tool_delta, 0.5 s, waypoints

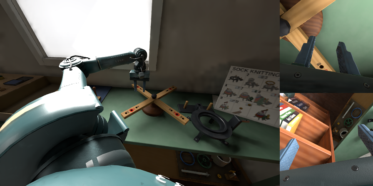R 449 73 -65, 0 100 0, -61 0 79, 110. L 0 331 490, 0 100 -4, -99 1 13, 40. Base. Head 52 36. Camera 479, 0 59 81, 100 0 0

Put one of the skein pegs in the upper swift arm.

R500500500 L496681487505509431500 B500500500
